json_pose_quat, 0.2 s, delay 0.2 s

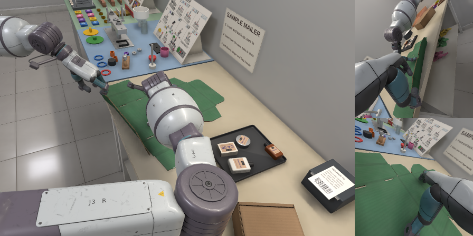R 806 10 -2, -2 10 -100, 90 43 3, 119, tips 21 -45 130, 30 160 130, 6 161 131. L 617 173 89, 26 -2 -97, -42 90 -13, 26, tips 24 -26 134, 25 -91 135, 8 -54 93. Base. Camera 285 -591 690, 53 51 -68, 73 -68 6
{"right": {"position": [0.806, 0.010, -0.002], "rotation": [0.033, -0.534, -0.844, -0.037], "gripper": 0.119, "thumb": [0.021, -0.045, 0.130], "index": [0.030, 0.160, 0.130], "middle": [0.006, 0.161, 0.131]}, "left": {"position": [0.617, 0.173, 0.089], "rotation": [0.125, -0.225, 0.966, -0.037], "gripper": 0.026, "thumb": [0.024, -0.026, 0.134], "index": [0.025, -0.091, 0.135], "middle": [0.008, -0.054, 0.093]}, "base": [0.000, 0.000, 0.000]}

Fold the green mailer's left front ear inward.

{"right": {"position": [0.806, 0.009, -0.016], "rotation": [0.028, -0.537, -0.841, -0.048], "thumb": [0.024, -0.041, 0.133], "index": [0.030, 0.159, 0.131], "middle": [0.005, 0.161, 0.133]}, "left": {"position": [0.610, 0.212, 0.084], "rotation": [0.166, -0.095, 0.981, -0.030], "index": [0.024, -0.090, 0.135]}}
